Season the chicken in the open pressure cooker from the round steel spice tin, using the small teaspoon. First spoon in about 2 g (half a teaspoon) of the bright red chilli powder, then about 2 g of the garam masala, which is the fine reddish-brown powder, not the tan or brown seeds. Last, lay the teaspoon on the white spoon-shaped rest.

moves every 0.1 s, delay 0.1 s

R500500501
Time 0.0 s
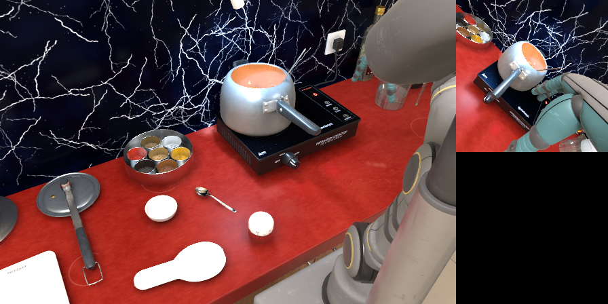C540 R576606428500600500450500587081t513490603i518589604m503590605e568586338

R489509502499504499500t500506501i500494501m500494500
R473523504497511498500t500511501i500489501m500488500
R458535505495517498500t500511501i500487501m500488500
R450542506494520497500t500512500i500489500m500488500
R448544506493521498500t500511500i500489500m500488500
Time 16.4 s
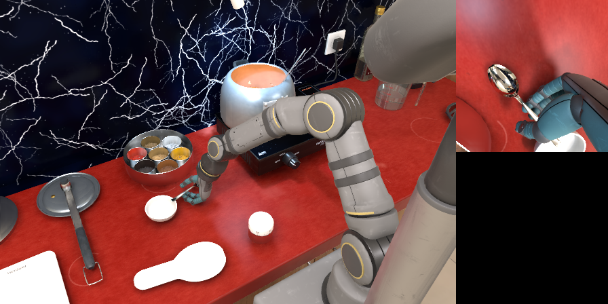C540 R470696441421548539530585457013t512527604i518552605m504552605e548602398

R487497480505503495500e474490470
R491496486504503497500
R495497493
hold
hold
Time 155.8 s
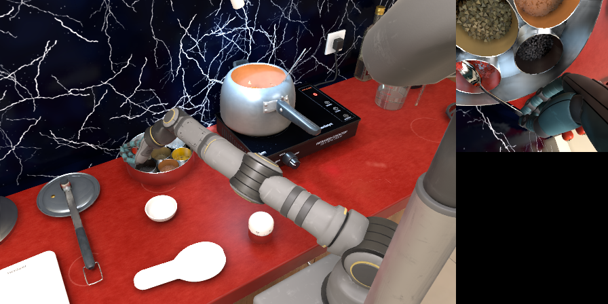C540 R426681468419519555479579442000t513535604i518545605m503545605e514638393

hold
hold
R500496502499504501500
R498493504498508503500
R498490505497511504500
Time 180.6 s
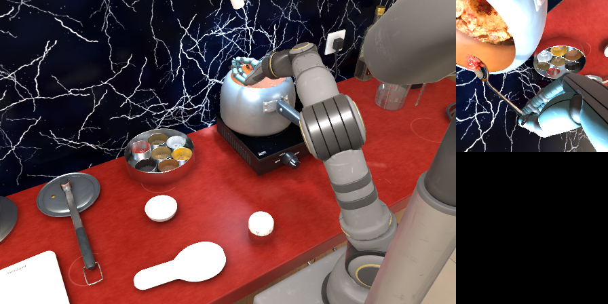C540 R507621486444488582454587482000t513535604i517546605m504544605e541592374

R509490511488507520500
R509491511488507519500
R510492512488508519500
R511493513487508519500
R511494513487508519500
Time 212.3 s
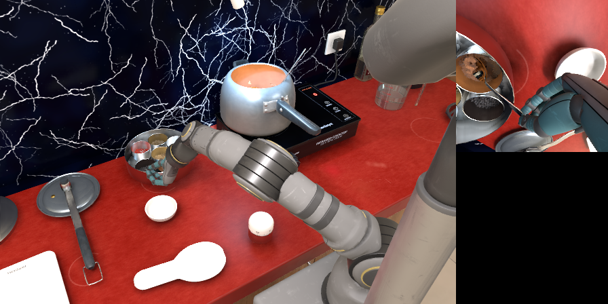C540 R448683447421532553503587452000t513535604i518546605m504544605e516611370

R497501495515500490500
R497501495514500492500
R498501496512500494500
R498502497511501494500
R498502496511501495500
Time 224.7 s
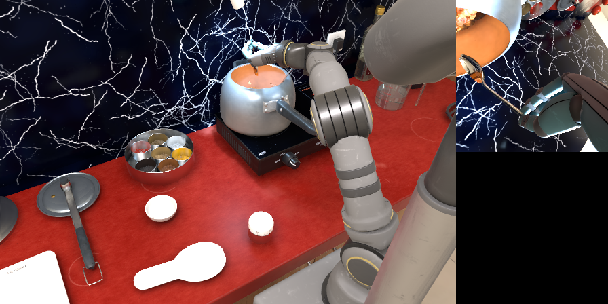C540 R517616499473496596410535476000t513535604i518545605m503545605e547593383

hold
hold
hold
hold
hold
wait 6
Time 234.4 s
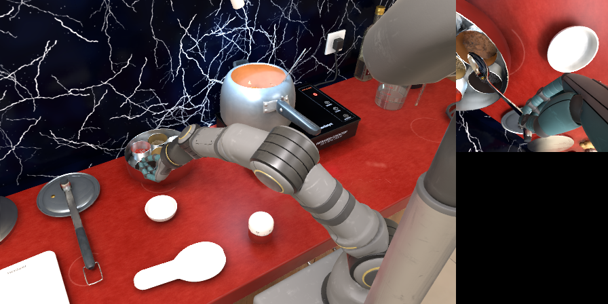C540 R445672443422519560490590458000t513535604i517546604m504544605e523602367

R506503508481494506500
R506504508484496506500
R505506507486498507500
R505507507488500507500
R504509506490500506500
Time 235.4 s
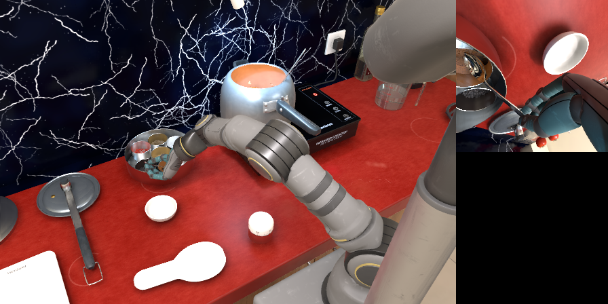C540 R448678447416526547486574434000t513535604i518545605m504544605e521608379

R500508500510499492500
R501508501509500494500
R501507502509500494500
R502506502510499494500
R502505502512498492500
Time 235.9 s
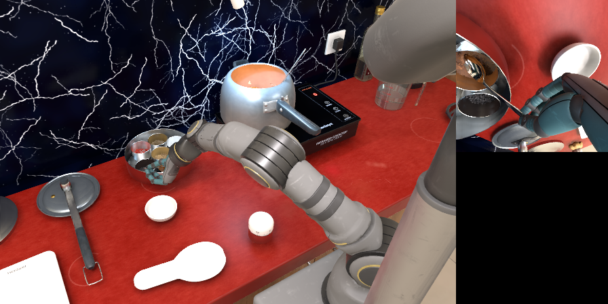C540 R447682447418529550496583445000t513535604i518545605m504544605e519609375

R500504500514498491500
R498502497516499490500
R497501495516500491500
R497501495514500492500
R498502496512500493500
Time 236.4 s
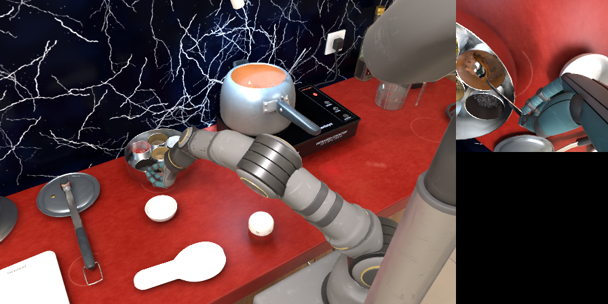C540 R447683446421529554508592462000t513535604i518546605m504544605e517609369

R498502497511501494500
R498502496511501494500
R498502496511501494500
R498502497512500494500
R498502497512500494500
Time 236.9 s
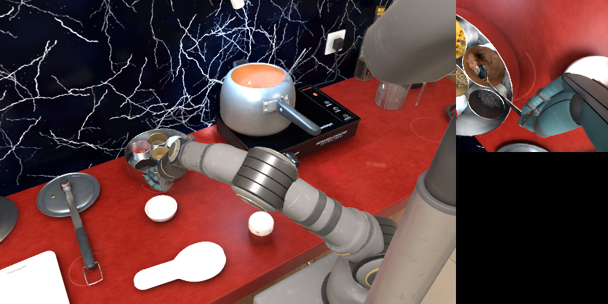C540 R446684444424527559517596478000t513535604i518546605m504544605e515610363

R497500495513500494500
R496497492515501493500
R495495491516501493500
R494493491516501493500t500511496i499492497
R495494493512500495500t500510496
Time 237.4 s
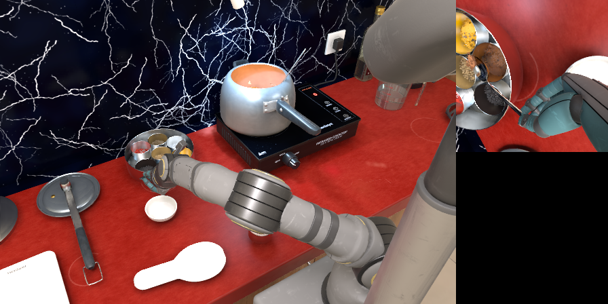C540 R444684442427522564526597496000t513535604i518546605m504544605e512614354

hold
R500498499
hold
hold
hold
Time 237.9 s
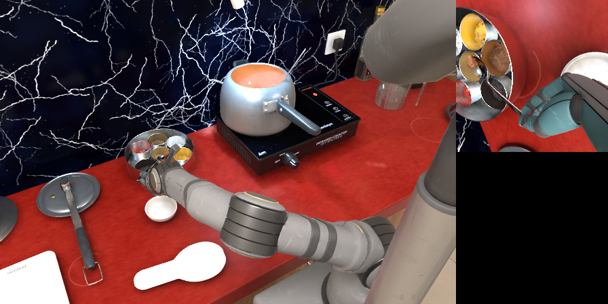C540 R443683440428518566530595506000t513535604i518546605m504544605e510618348

hold
hold
hold
hold
hold
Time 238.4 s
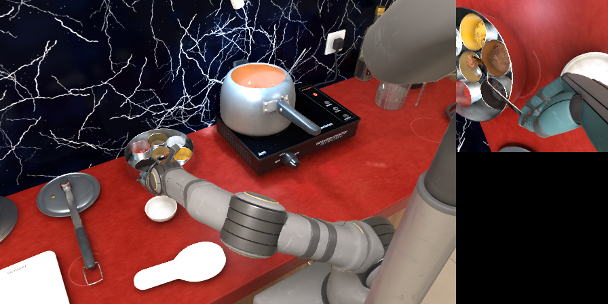C540 R443683440428518566530595507000t513535604i518546605m504544605e510618348

hold
hold
hold
hold
hold
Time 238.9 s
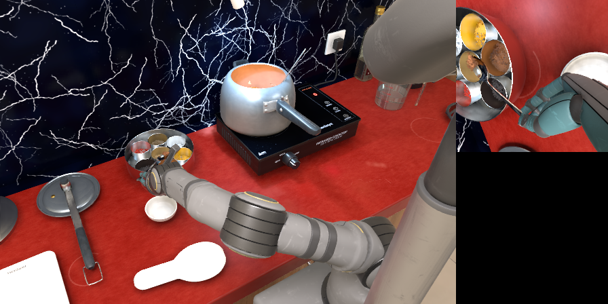C540 R443683440428518566530595506000t513535604i518546605m504544605e510618348

hold
hold
hold
hold
hold
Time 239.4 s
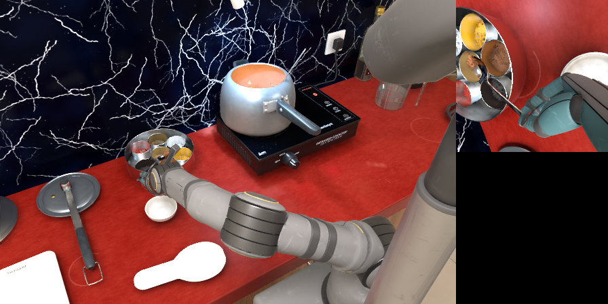C540 R443683440428518566530595506000t513535604i518546605m504544605e510618348

hold
hold
hold
hold
hold
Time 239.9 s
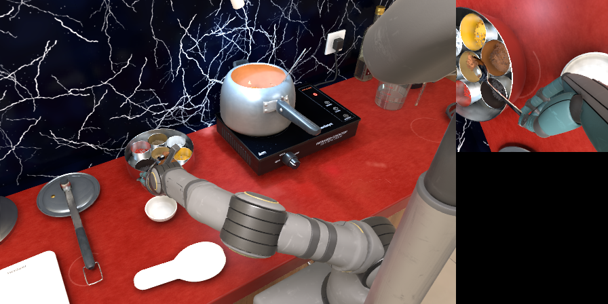C540 R443683440428518566530595506000t513535604i518546605m504544605e510618348

hold
hold
hold
hold
hold
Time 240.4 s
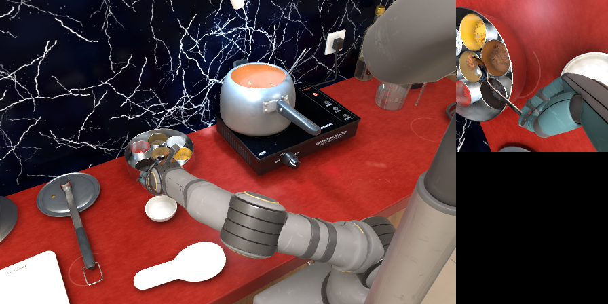C540 R443683440428518566530595506000t513535604i518546605m504544605e510618348

hold
hold
hold
hold
hold
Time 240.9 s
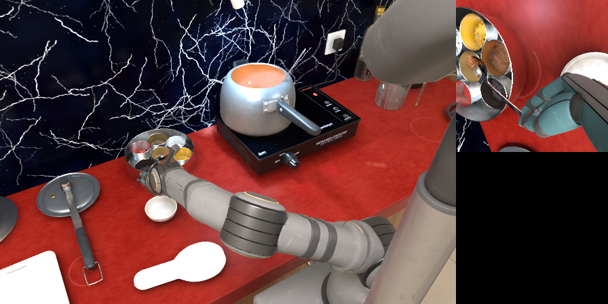C540 R443683440428518566530595506000t513535604i518546605m504544605e510618348

hold
hold
hold
R506486506503499500500
R511472512505498500500
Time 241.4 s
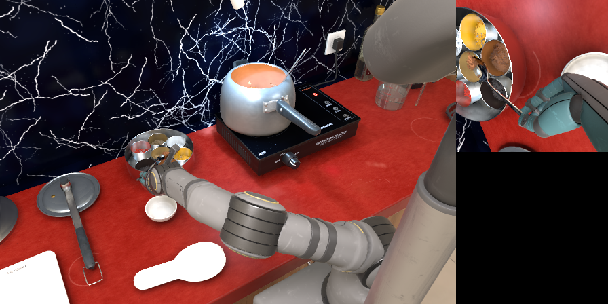C540 R443683440428518566530595507000t513535604i518546605m504544605e510618348

R516461516507497500500t499510496i499492496m500498499
R518457518507497500500e515477503
R518457518507496500500e516477503
R519456519507496500500e517477504
R521457520507497500500e519476507
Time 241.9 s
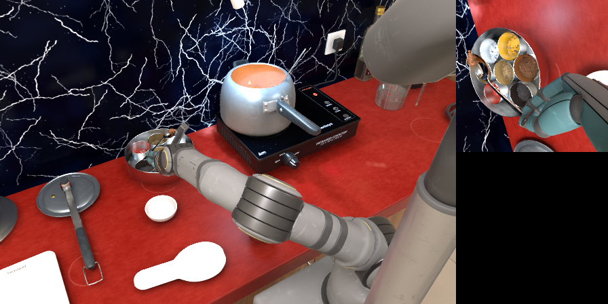C540 R449667446424512564530594517000t513535604i517546605m504544605e515610349

R524457521507498500500e521476508
R529459523506499500500e523476510
R533461525505499500500e523477510
R538465526503501500500e523479511
R542468527502502500500e523481511
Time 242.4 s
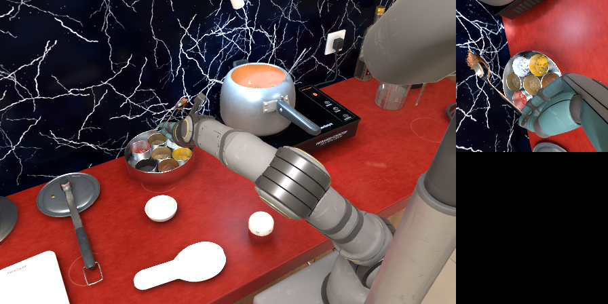C540 R460650455423507563529592526000t513535604i517546605m504544605e524600352

R544471528501503500500
R546474529500503500500
R546478529499504500500
R545483528499504501500
R545489529499504501500
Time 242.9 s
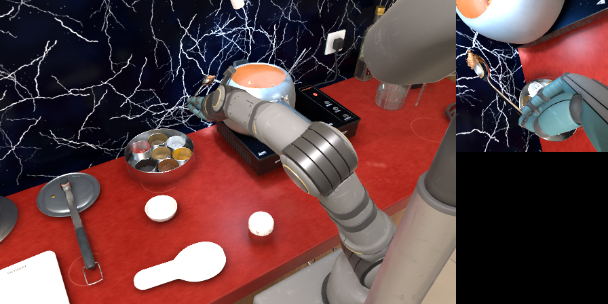C540 R478639466425507566531592525000t513535604i517546605m504544605e533593357

R544494528499503502500
R544497528498503503500
R542497527496503506500
R535495523493503511500
R526491518491502516500
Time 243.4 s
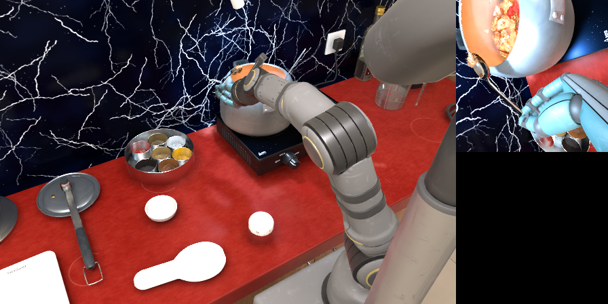C540 R496637478428506569527594520000t513535604i517546605m504544605e541589364

R517488513490502519500
R512486510489502520500i500492497
R508485508489502521500
R507485507490503521500
R506485506490503521500
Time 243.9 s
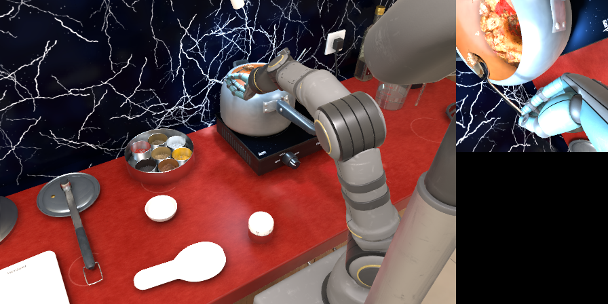C540 R502631482430497572501600506000t513535604i517546605m504544605e546588370

R505485506490503521500
R505486507489503521500
R505486507489504521500
R506487507489505520500
R506487508489505520500
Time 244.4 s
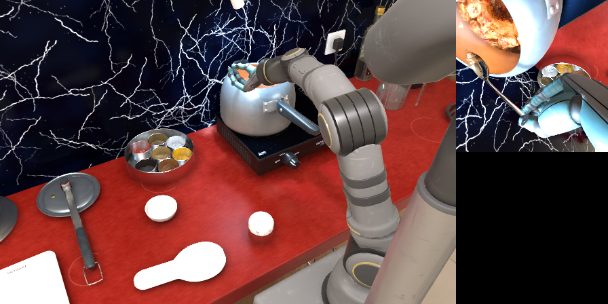C540 R505625485437488576471595492000t513535604i518546605m504544605e548589373

R507488509489505520500
R507489509489506520500e497503507
R508489510488506520500
R508490510488507520500
R509491511488507519500
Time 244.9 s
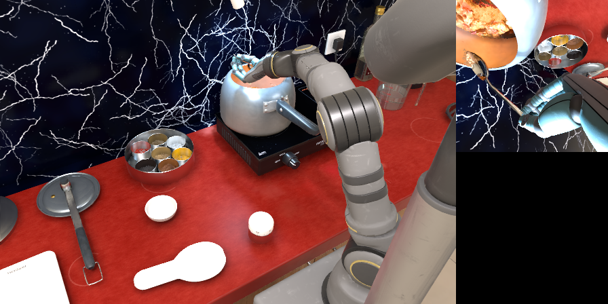C540 R508620489447484583445581481000t513535604i518546605m504544605e548590376

R510492511488507519500
R510492512488507519500
R511492512488507518500
R511494513487508518500
R512495513487508518500
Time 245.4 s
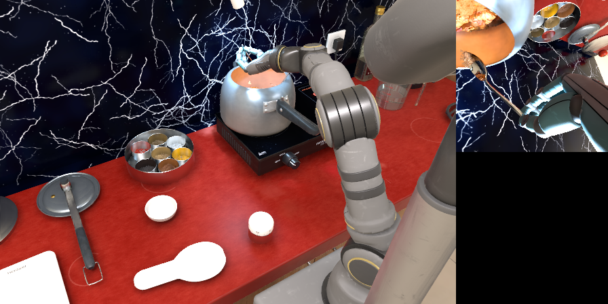C540 R512617494460487591423559475000t513535604i518545605m504544605e548591379

R512496513486508518500
R512497513487507517500
R508498509490505512500
R505499506
Rt501510497m500496498
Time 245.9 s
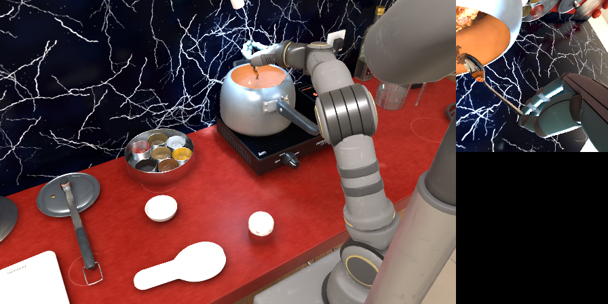C540 R517616499472496596410535475000t513535604i518545605m504545605e548592383

hold
hold
hold
hold
hold
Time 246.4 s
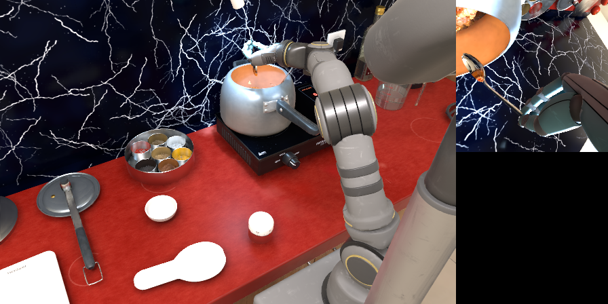C540 R517616499472496596410535475000t513535604i518545605m504545605e548592383

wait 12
Rt501511496i499494498
hold
hold
hold
Rt501510496i500492497
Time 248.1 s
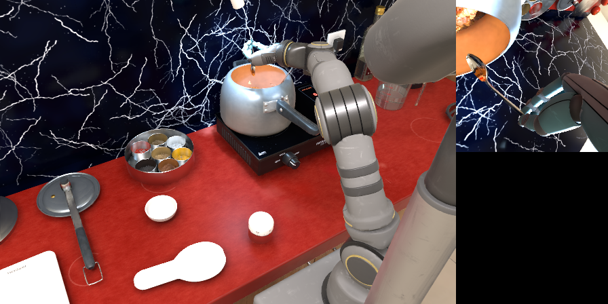C540 R517616499472496596410535475000t513535604i517546605m504545605e548592383

hold
hold
hold
hold
hold
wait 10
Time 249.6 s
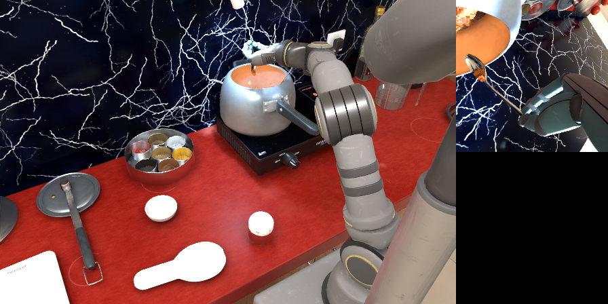C540 R517616499472496596410535475000t513535604i517546605m504545605e548592383

hold
hold
hold
hold
hold
hold
hold
hold
hold
hold
hold
hold
hold
hold
hold
Rt500510496
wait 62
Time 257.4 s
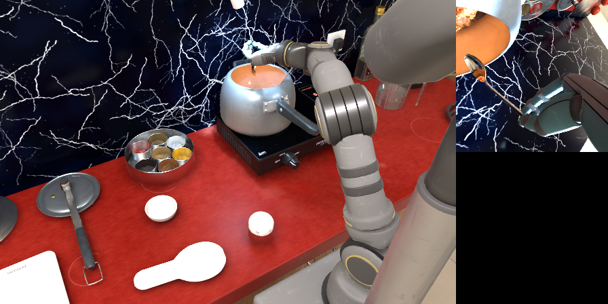C540 R517616499472496596410535475000t513535604i517546605m504545605e548592383

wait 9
Rt499510496i500493497
hold
hold
hold
hold
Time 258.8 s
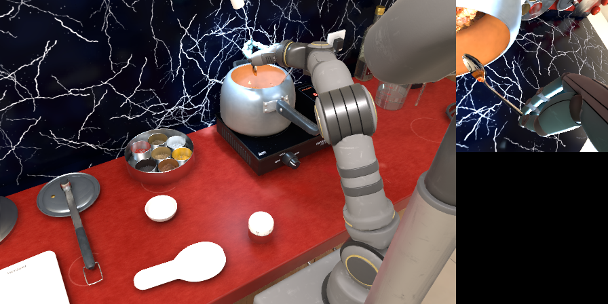C540 R517616499472496596410535475000t512535604i518546605m504545605e548592383

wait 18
Rt501510496i500494498
hold
hold
Re506498499
Re514496499
Re521494500
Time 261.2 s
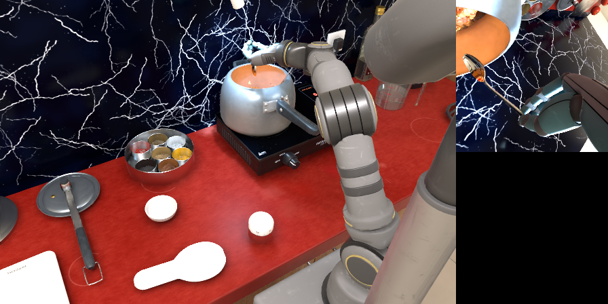C540 R517616499472496596410535475000t513535604i518546605m504545605e549592383

Re523494500
Re522495501
Re521496501
Re520498501
Re520498501
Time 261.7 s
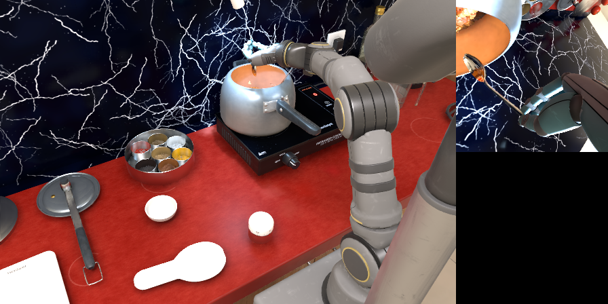C540 R517616499472496596410535475000t513535604i518546605m504545605e557590384

Re519499502
Re518500502
Re518500502
Re518501502
Re519501503
